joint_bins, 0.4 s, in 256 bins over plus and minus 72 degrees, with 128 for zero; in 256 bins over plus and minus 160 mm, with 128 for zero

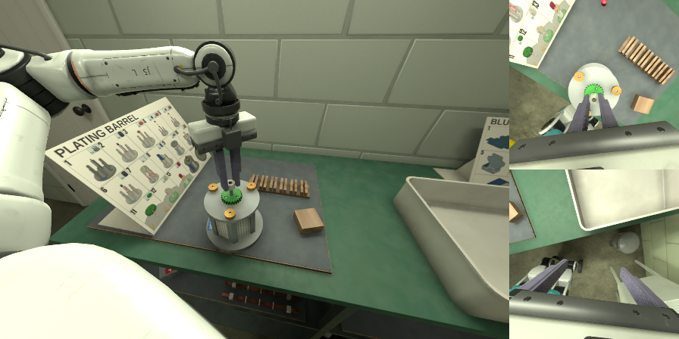R joints -12 130 27 103 -49 90 -153, 384 -348 289, 0 0 -100, 0 -100 0, 128. L joints 127 60 -110 117 -68 94 -61, 381 269 197, 0 0 -100, 90 -43 0, 21. Torso joints 368. Head 32 38. Camera 143 46 490, 67 42 -62, 53 -85 0

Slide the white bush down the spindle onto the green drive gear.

128 128 128 128 128 128 128 255 124 129 127 130 124 124 129 31 128 128 128
